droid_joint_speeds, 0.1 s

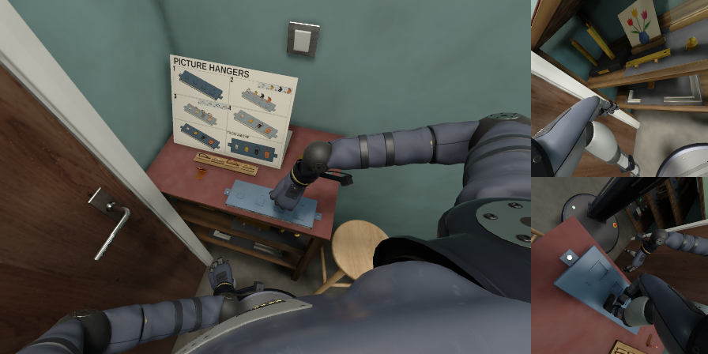R joints 54 61 -90 117 67 -49 -89, 406 -197 912, 58 0 -81, -62 65 -44, 0, tips 15 43 124, 17 53 125, 6 45 63, -10 43 56, -22 42 51. L joints 27 14 -114 72 -16 -64 121, 291 45 641, 0 0 -100, -100 0 0, 96, tips 15 12 123, 21 -106 124, 4 -106 125, -13 -107 122, -28 -104 102. Torso joints 837. Base. Head -21 57. Camera 115 -25 1535, 50 -20 -84, -37 -93 0

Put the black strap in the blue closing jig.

[-0.08, 0.09, -0.01, -0.03, 0.11, 0.30, -0.29, 1.00, 0.000, 0.000, 0.000, 0.000, 0.000, 0.000, 0.000, 0.000, 0.000, 0.000, 0.000, 0.000, 0.000, 0.000, 0.000, 0.00, 0.00, 0.00, 0.00, 0.00, 0.01, 0.00, 0.00, 0.000, 0.000, 0.000, 0.000, 0.000, 0.000, 0.000, 0.000, 0.000, 0.000, 0.000, 0.000, 0.000, 0.000, 0.000, 0.000, 0.000, 0.000, 0.00, 0.00, 0.00]
